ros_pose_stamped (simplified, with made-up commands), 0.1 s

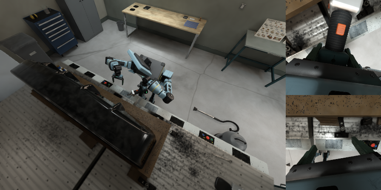R 440 -252 367, 31 0 -95, 22 -97 7, 110. L 377 44 319, 24 -20 -95, -64 -77 0, 70. Base. Camera 957 386 1383, -44 -24 -87, -49 87 1
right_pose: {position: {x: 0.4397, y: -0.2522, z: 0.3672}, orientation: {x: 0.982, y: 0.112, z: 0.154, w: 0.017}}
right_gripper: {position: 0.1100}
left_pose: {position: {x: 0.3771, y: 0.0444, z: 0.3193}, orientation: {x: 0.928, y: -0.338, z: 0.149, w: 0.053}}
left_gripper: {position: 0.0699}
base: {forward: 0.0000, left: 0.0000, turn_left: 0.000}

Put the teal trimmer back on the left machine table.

right_pose: {position: {x: 0.4396, y: -0.2517, z: 0.3673}, orientation: {x: 0.981, y: 0.112, z: 0.154, w: 0.017}}
left_pose: {position: {x: 0.3766, y: 0.0452, z: 0.3228}, orientation: {x: 0.927, y: -0.338, z: 0.153, w: 0.054}}
left_gripper: {position: 0.0600}
base: {forward: 0.0000, left: 0.0040, turn_left: 0.000}
